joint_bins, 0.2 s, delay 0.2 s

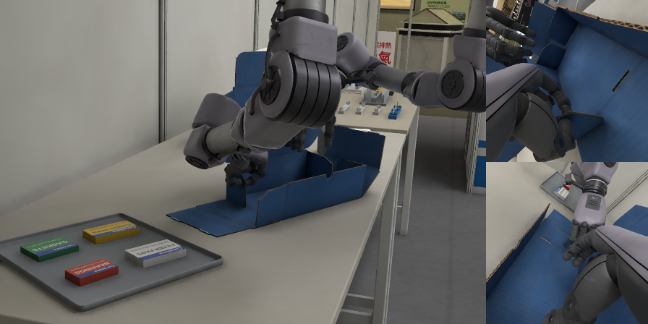R joints -5 -7 100 -149 101 85, 319 -25 942, 0 3 -100, -16 99 3, 79, tips 15 0 125, 25 93 125, 5 93 125, -15 94 122, -37 91 108. L joints -25 13 95 -112 47 61, 316 155 868, 48 -3 -88, -16 98 -12, 0, tips 14 -38 107, 21 -49 110, 5 -45 63, -12 -43 55, -28 -40 51. Torso joints 616. Base. Camera -808 824 1242, 83 -50 -24, -51 -86 3

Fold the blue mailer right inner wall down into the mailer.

135 159 117 175 123 131 164 128 128 128 128 128 128 128 124 128 128 128 128 129 126 128 128 128 128 129 128 126 0 128 128 128 128 128 128 128 128 128 128 128 128 128 128 128 128 128 128 128
